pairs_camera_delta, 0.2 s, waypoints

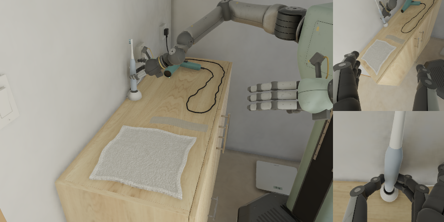R -154 -168 1269, -85 29 44, 21 -58 79, 20, tips 0 -15 143, 23 103 128, 0 23 144, -23 19 144. L 272 -17 682, -53 14 84, 84 19 50, 126, tips 0 76 145, 23 -74 147, 0 -74 147, -23 -74 147. Camera 655, 0 -85 -53

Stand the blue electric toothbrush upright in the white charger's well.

R: position x=+1 y=+5 z=+2 grip=-15 thumb thumb_x=+0 thumb_y=+23 thumb_z=-12 index index_x=+0 index_y=+0 index_z=+0 middle middle_x=+0 middle_y=-19 middle_z=-7 ring ring_x=+0 ring_y=-16 ring_z=-7 | L: position x=+0 y=+0 z=+0 rotation rx=+0.0 ry=+0.0 rz=+0.1
